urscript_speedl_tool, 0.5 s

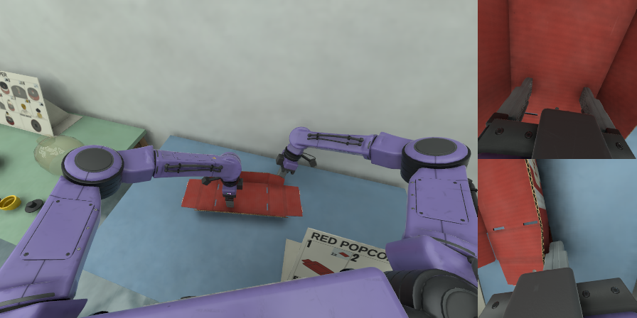R 176 656 407, -24 94 -22, 8 25 97, 0. L -31 670 333, 0 100 0, -8 0 -100, 80. Base. Head -8 52. Camera 685, 0 79 62, 100 0 0

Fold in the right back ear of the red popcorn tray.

speedl(in_tool([0.084, -0.076, 0.014, -0.23, -0.01, -0.04]), a=5) # right
rq_move(254) # right
speedl(in_tool([0.000, 0.000, 0.000, 0.00, 0.00, 0.00]), a=5) # left
rq_move(39) # left
set_base([0.000, 0.000, 0.000])
set_head([0.00, 0.00])
